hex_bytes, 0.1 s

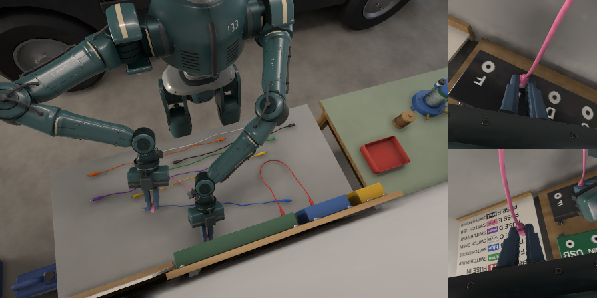R -175 764 135, 5 70 -71, 100 1 9, 11. L -9 883 45, 5 68 -73, 92 24 29, 11. Base. Camera 1760, 5 92 39, 100 -5 0

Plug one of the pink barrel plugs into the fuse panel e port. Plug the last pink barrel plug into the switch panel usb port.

800800800800800800FED81F7F77F5800800800FF9800800800
